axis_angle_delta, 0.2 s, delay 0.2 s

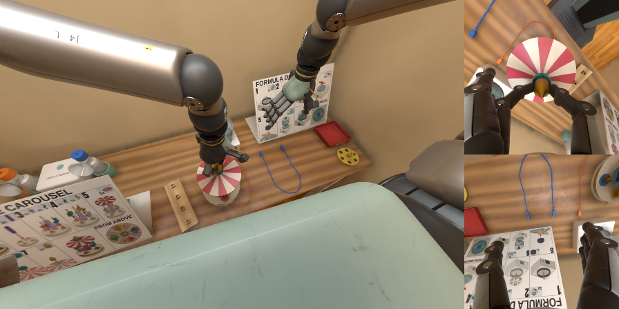R 458 -323 267, 0 0 -100, 0 100 0, 126, tips 0 -75 145, 23 74 147, 0 74 147, -23 74 147. L 350 -36 218, -1 1 -100, -69 72 1, 19, tips 0 20 144, 23 -80 144, 0 -17 146, -23 -88 141. Base. Camera 119 -20 668, 50 -14 -86, -27 -96 0

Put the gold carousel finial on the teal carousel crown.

right position: 0.0 0.0 0.0; rotation: -0.84 -0.54 0.07 0.1
left position: 0.1 0.0 0.0; rotation: -0.01 0.01 -1.00 40.7; gripper: 0.3; thumb: 0.0 -2.9 -1.5; index: 0.0 0.2 0.1; middle: 0.0 4.1 -2.6; ring: 0.0 -0.2 -0.2
base: 0.0 0.0 0.0
